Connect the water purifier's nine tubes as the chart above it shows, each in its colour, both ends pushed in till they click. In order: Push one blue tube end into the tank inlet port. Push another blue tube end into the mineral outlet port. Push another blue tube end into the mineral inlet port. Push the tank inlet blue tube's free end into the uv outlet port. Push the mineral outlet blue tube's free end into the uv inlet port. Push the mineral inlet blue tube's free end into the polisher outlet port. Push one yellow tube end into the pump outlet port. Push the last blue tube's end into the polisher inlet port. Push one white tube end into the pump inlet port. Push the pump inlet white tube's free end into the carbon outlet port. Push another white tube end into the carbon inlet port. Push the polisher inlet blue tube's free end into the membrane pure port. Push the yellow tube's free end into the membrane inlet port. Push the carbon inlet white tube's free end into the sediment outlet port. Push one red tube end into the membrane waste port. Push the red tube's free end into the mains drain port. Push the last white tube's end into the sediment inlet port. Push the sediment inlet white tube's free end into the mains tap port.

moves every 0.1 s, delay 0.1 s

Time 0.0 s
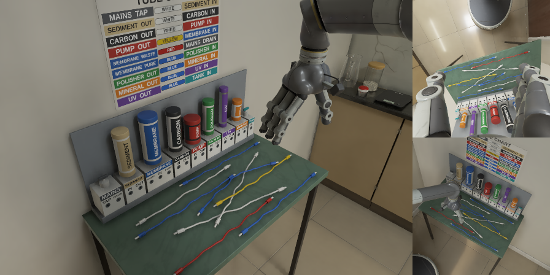C533 R565597425500600500408500462152t500408676i530590678m500590678r470590678e584517329

hold
Ri500503499r500503499
Ri500513494r500513494
Ri500520490r500520490
Ri500528483r500528483
Ri500522485r500522485
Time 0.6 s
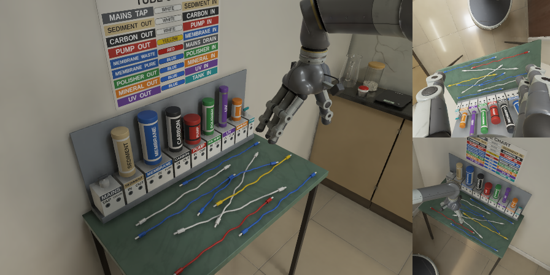C533 R565597425500600500408500462152t500408676i530610668m500590678r470610668e584517329

Ri500512491r500512491
Ri500506495r500506495
Ri500503497r500503497
Rt500501500m500499500
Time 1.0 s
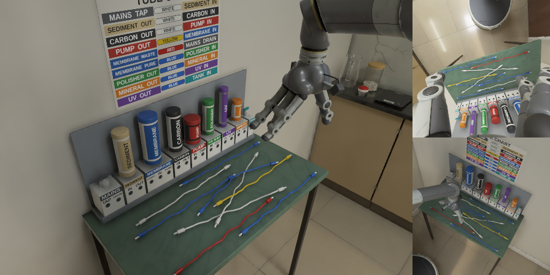C533 R565597425500600500408500462152t500407676i530623659m500590678r470623659e584517329

R500498500t500509500m500491500
R500495500t500512500m500488500
R500495500t500511499m500489499
Rt500509499m500490499
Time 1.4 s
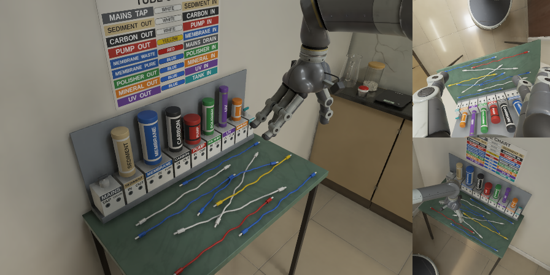C533 R565596425500600500408500462136t500418676i530621660m500578678r470621660e584517329

Rt500508500m500489500
Rt500507500m500488500
Rt500507500m500488500
R500499500t500507500m500488500
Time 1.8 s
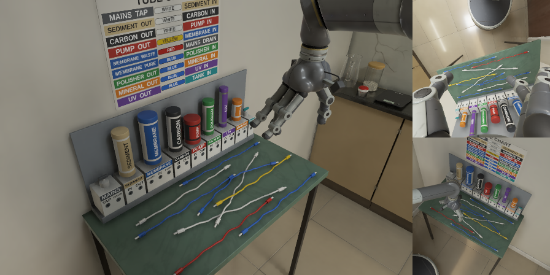C533 R565596425500600500408500462117t500426676i530621660m500566678r470621660e584517329

R500495500t500507500m500488500e500495500
R500487500t500508500m500488500e500487500
R500480500t500509500m500488498e500481500
R500475500t500509500m500488493e500479499
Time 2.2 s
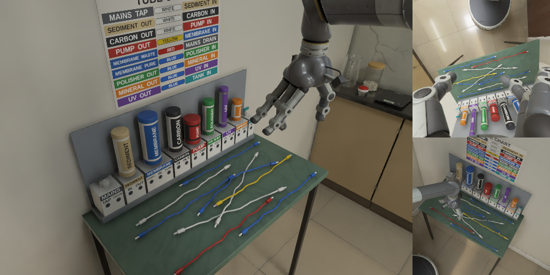C533 R565591425500600500408500462091t500435676i530621660m500550678r470621660e584512328

R500476500t500510499m500488487e500479500
R500478500t500510500m500487485e500479500
R500479500t500510500m500489489e500479500
R500479500t500509498m500490494e500479500
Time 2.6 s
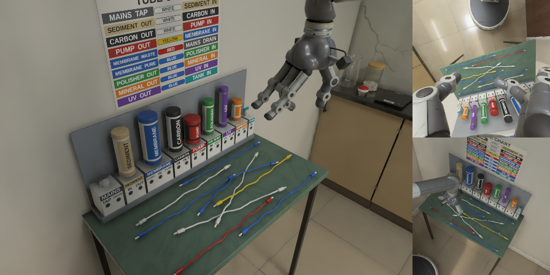C533 R565580425500600500408500462064t500446676i530621660m500533662r470621660e584503328

R500479499t500511491m500491498e500479500
R500480499t500512487m500487500e500479500
R500482500t500512484m500489500e500479500
R500487500t500512489m500495500e500481501
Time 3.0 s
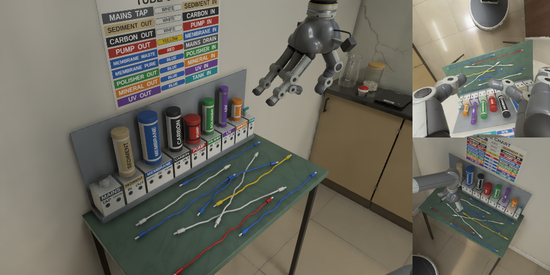C533 R565572425500600500408500462040t500459667i530621660m500522660r470621660e584496328

R500494500t500509494m500497500e500489501
Rt500507498
Rt500505500
Rt500505501
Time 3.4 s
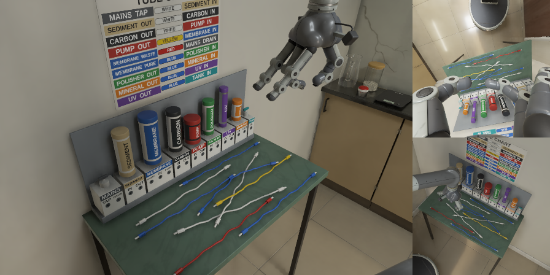C533 R565570425500600500408500462024t500470657i530621660m500518660r470621660e584491329

Rt500507501
Rt500506500
Rt500506500
R501501501t500505500
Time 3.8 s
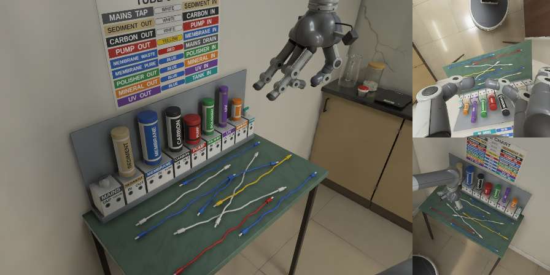C533 R565570425500600500408500462018t500476658i530621660m500517660r470621660e584491329

R501503501500501499500t500501499m500497499
R501505501500502498500t500503498i500501499m500493497r500501499
R500506501500503498500t500501499i500504497m500498499r500504497
R500508502500503498500t500502501i500505496m500502501r500505496
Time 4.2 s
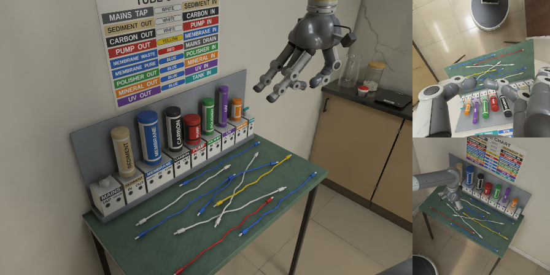C533 R566572426502600500407502465010t500480657i530621661m500513659r470621661e583491329

R501509502501503497500t500501501i500504496r500504496
R502511503501504496500m500503501
R502513503501505496500i500501499r500501499
R501514504502506495500
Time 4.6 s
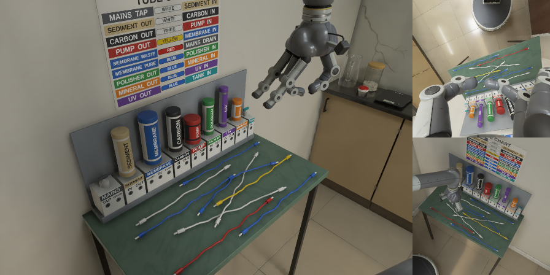C533 R566576427507600501405507469012t500481658i530621660m500516660r470621660e582492331

R501516504502506495500i500505496r500505496
R501517504502506495500
R502518504503507494500i500502498r500502498
R501519504503507494500
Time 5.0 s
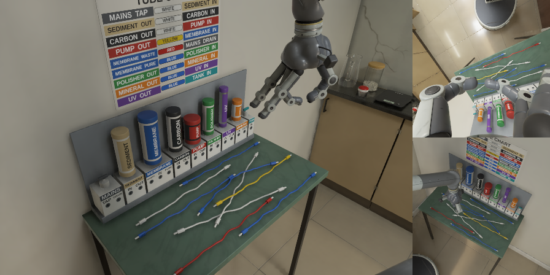C533 R567583429515599502403515479013t500481658i530625657m500517660r470625657e580493333

R500520504503506494500
R500520505504507494500
R500522505505507493500
R499523505506507493500
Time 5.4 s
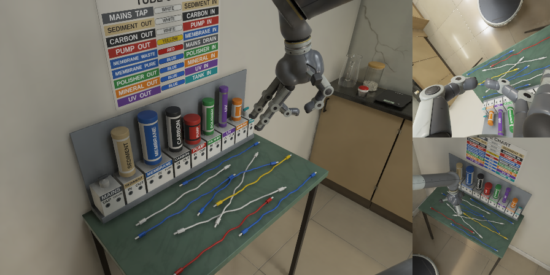C533 R568592431525597505404525491013t500481658i530625657m500517660r470625657e576494337

R498523505507507494500
R498523504507507495500
R498524504507506495500
R497525504508506495500
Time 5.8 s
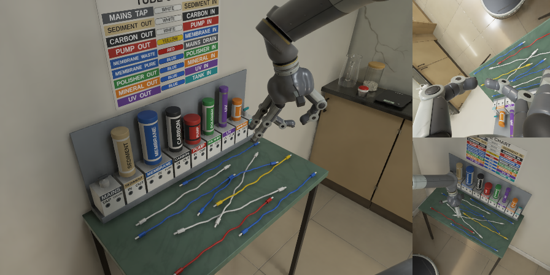C533 R567603433534593511406534505013t500481658i530625657m500517660r470625657e572496340

R494525503509506496500
R493525502509505497500
R493525501509504497500
R492526501509504498500
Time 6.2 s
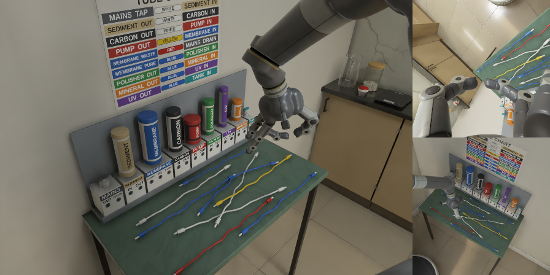C533 R565614435542589519409538518013t500481658i530625657m500517660r470625657e566499343

R490527500510504499500
R489527499510504500500
R488527497509503501500e486508504
R488528496508502502500e487508504
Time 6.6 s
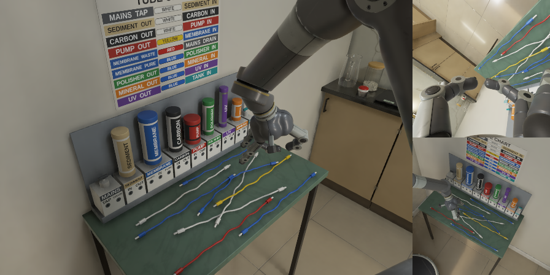C533 R560626435544585529412536529013t500481658i530625657m500517660r470625657e558503345

R488528494508502503500e485508503
R487527493508502504500e485508501
R490525494508502504500e486508500
R495520498508502505500e488506499
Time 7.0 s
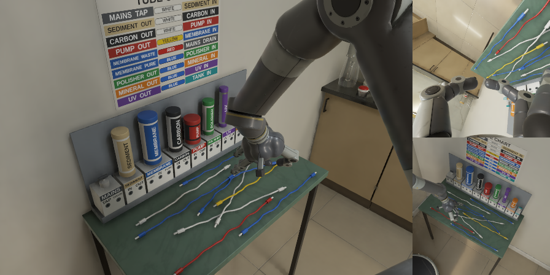C533 R555638433542583537411528537013t500481658i530625657m500517660r470625657e551506347

R499514503509502506500e491503498
R502510505509501507500e493502497
R503507505508501508500
R502507503506500508500
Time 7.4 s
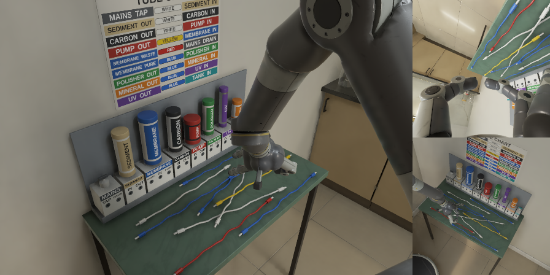C533 R555645435535581548411513543013t500481658i530625657m500517660r470625657e546509346

R501507501505499508500
R499507501503498509500
R496506502501495509500e497500497
R494504502499492508500e498500497
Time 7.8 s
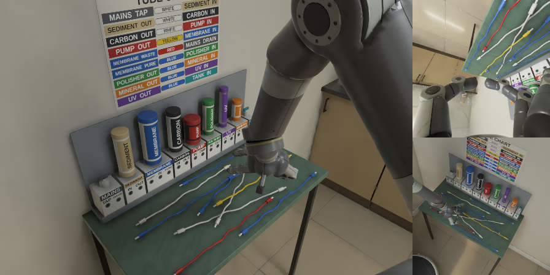C533 R554648435524582552409501541013t500481658i530625657m500517660r470625657e543509344

R493503499497490507500e498499496
R494504494495490506500e498499496
R495504490494491506500e498500496
R497505488493492505500e498500497
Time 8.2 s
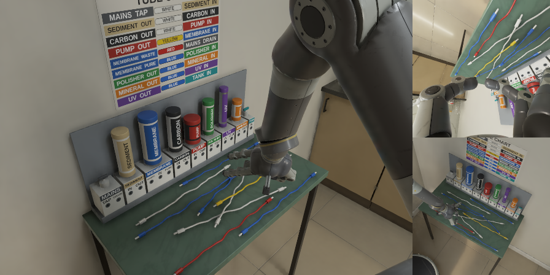C533 R550650433507586550404492527013t500481658i530625657m500517660r470625657e542509342

R500506482491493504500e499500497
R502505480490494504500e499499497
R505504479490495503500
R507504478489496502500
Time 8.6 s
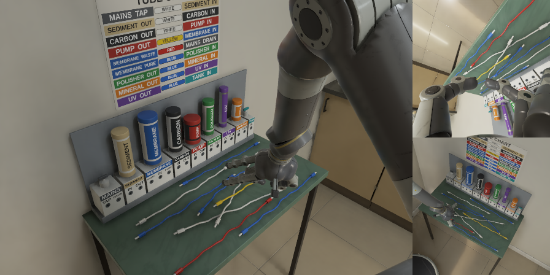C533 R551652424498593537402490518013t500481658i530625657m500517660r470625657e542509341

R508504478489497501500
R509503477489497500500
R510502477490498499500
R511501478491499499500
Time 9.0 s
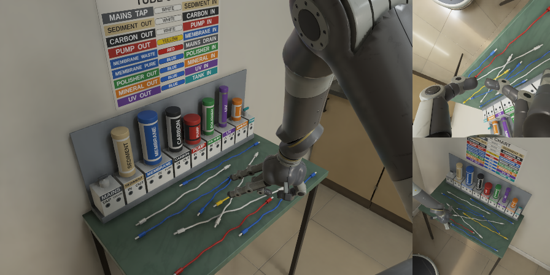C533 R554653415496597524402492515013t500481658i530625657m500517660r470625657e542509340

R511501480491499499500
R510500481491499499500
R510499483492499498500
R509499485493500498500
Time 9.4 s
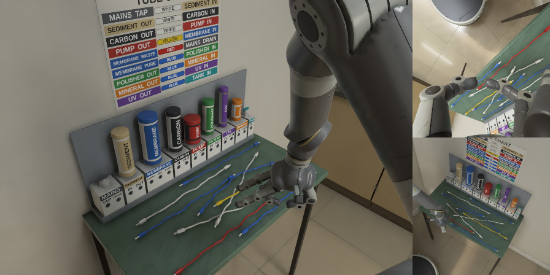C533 R559653405497600509401496514013t500481658i530625657m500517660r470625657e541509338

R508499487494500498500
R507499489495500499500
R506499491496500499500
R505499493497500499500
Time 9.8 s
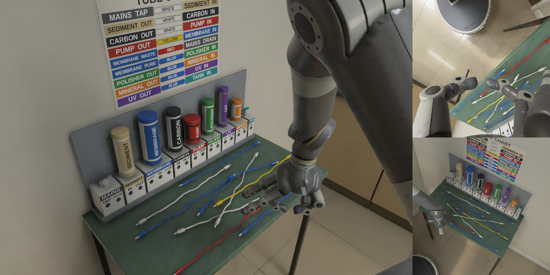C533 R563653399499600502401499515013t500481658i530625657m500517660r470625657e540509338

R502500496498500499500
R501500498
hold
hold
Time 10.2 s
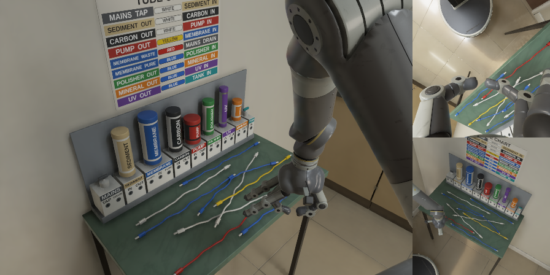C533 R563653398500600500401500515013t500481658i530625657m500517660r470625657e540509338

hold
B502500497
B507500490
B514500480
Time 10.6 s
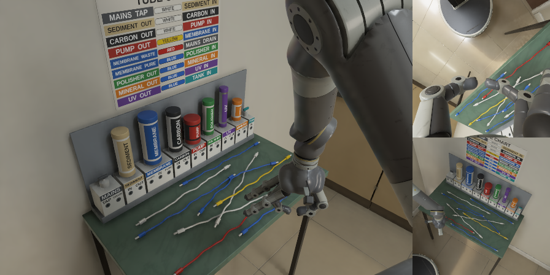C533 R564653399500600501401500516013t500481658i530625657m500517660r470625657e540509340

B520499469
B527499459
R501500501 B533499453
B538498445
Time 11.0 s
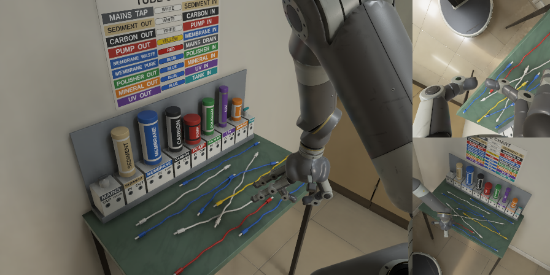C533 R572653411500600500403500525013t500481658i530625657m500517660r470625657e541509351

B542498436
B546497432
R501500501 B549497427
B551496425
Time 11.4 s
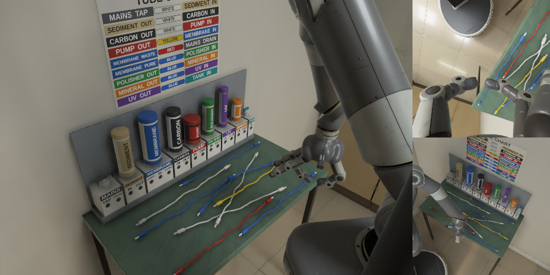C533 R593653435500600500412500547013t500481658i530625657m500517660r470625657e551509386

R501500500 B552496422
B553496423
B553496424
B551496425
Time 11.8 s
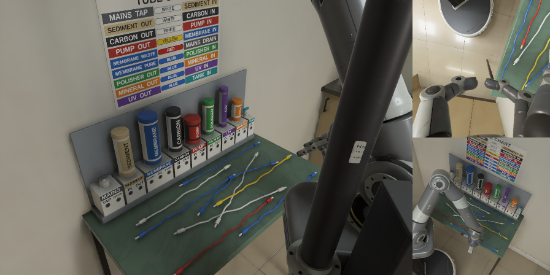C533 R618653452500600500423500564013t500481658i530625657m500517660r470625657e563509409

B548496429
B545497435
R500500499 B542497441
B537498446
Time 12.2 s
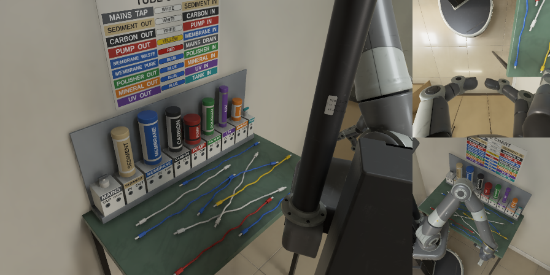C533 R646653464500600500439500579013t500481658i530625657m500517660r470625657e584509435

B531498454
B525498463
B519499473
B512499484
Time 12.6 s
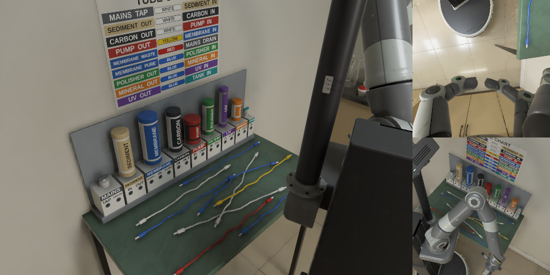C533 R666653469500600500451500587013t500481658i530625657m500517660r470625657e603509450

R498500500500500500500 B505499492
B501499500
R499499499 B500499507
B500499516
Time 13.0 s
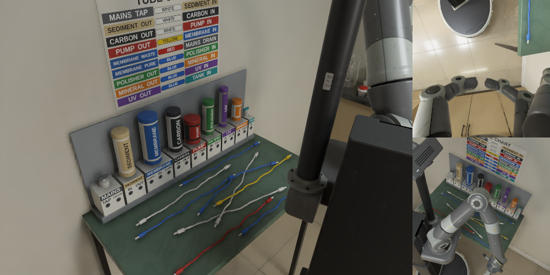C533 R666653470500600500451500587013t500481658i530625657m500517660r470625657e604509452

B500499526
B499499534
R499500500 B499499541
B500499548
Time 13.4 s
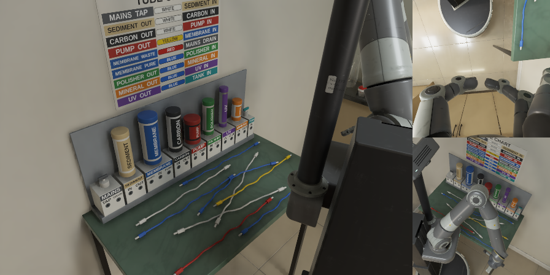C533 R658653475500600500444500583013t500481658i530625657m500517660r470625657e599509451

B501499555
R500500501 B500499562
B500499567
R499499499 B500499571
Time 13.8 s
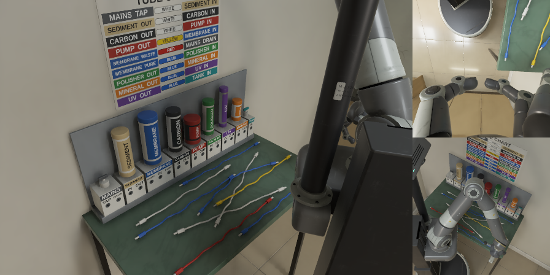C533 R640653483500600500430500572013t500481658i530625657m500517660r470625657e586509450

B501499575
R500500500 B501499577
B501499580
B500499581
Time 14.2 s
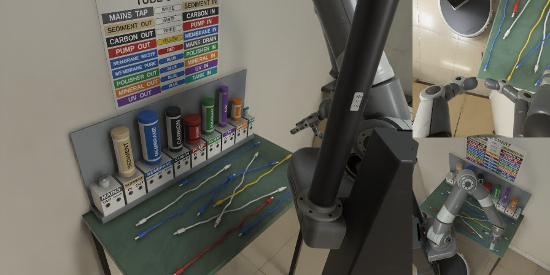C533 R615653489500600500415500553013t500481658i530625657m500517660r470625657e571509444

B501499581
B501499580
B501499579
B501499577
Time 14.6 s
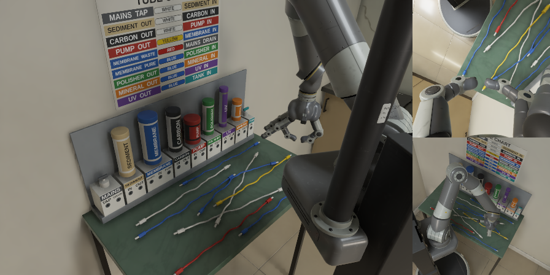C533 R587653488500600500405500531013t500481658i530625657m500517660r470625657e555509434

B501499574
B501499570
B501499565
B501499560
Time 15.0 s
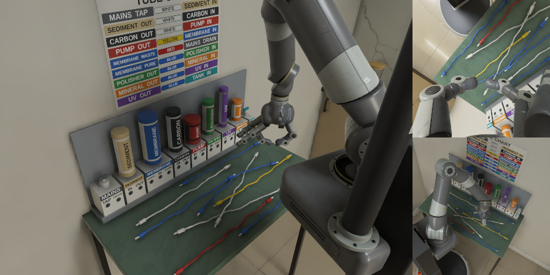C533 R563653482500600500400500509013t500481658i530625657m500517660r470625657e544509421

B501499554
B501498547
B501498540
B501498533
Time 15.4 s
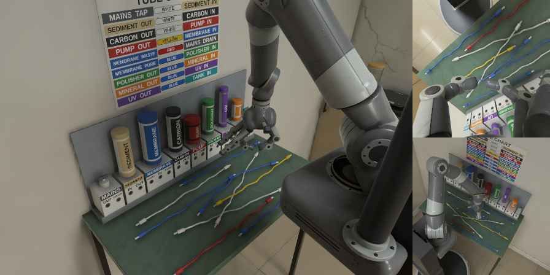C533 R547653474500600500400500493013t500481658i530625657m500517660r470625657e538509411

R501500501 B501498525
B501498517
R501500501 B501498508
hold
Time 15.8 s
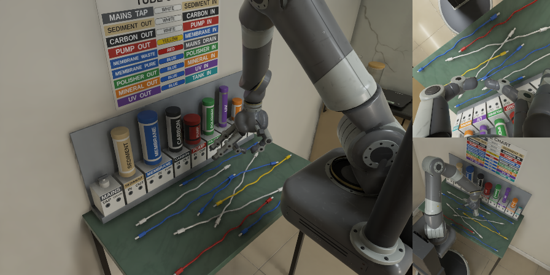C533 R541653470500600500401500486013t500481658i530625657m500517660r470625657e535509406

hold
hold
R500501501500501500500 B500500500
R497509507500507500500
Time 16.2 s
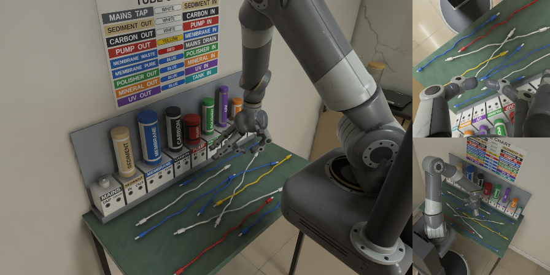C533 R541653470500600500401500486013t500481658i530625657m500517660r470625657e535509406

R493518514500515500500
R489527521500522500500
R487533525500526500500
R487535526500528501500
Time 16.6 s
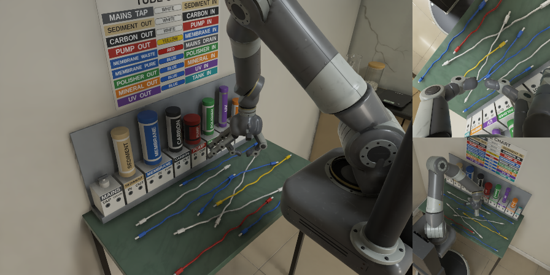C533 R537662478501600500401501513013t500481658i530625657m500517660r470625657e528517412

R487534526501528501500
R487534526501528501500
R487533525501527501500
R489528521501523501500
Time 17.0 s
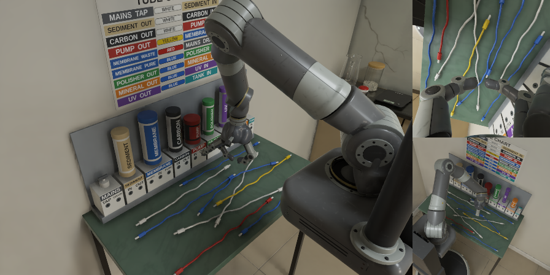C533 R531680490501600500418501557013t500481658i530625657m500517660r470625657e517537425

R492521516501517501500
R495513511501511501500
R497507507501507501500
R498503503
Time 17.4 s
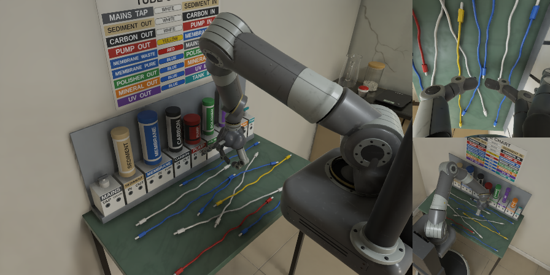C533 R528686495500600500430500571013t500481658i530625657m500517660r470625657e515544430

R500501501500501500500
R500500500
hold
hold
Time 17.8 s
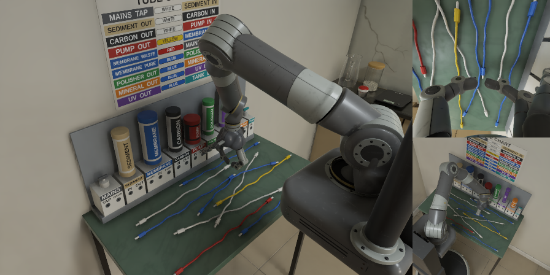C533 R528687496500600500432500573013t500481658i530625657m500517660r470625657e514545430

R513497507500503500500
R527495515500506500500
R539493523500510500500
R546492526500512500500
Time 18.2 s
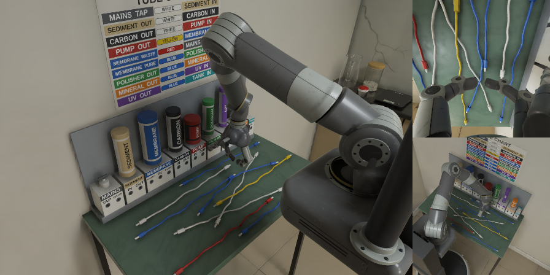C533 R536685500500600500436500577013t500481658i530625657m500517660r470625657e516545433

R550493527500512500500
R550496528500512500500
R550502528500513500500
R548507527500512500500
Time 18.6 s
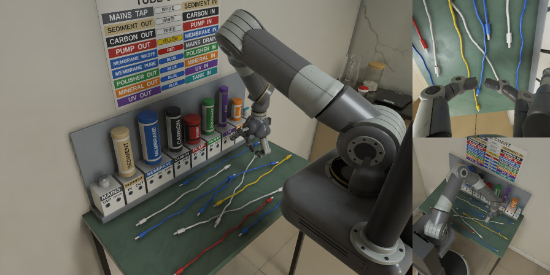C533 R560683514500600500455500589013t500481658i530625657m500517660r470625657e527547450

R540508522500510500500
R530506516501508500500
R520504510501505500500
R512502507
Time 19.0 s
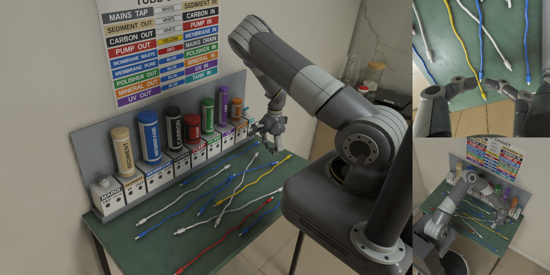C533 R574686522500600500466500594013t500481658i530625657m500517660r470625657e535551460

R505501503500501500500
hold
hold
R500500500
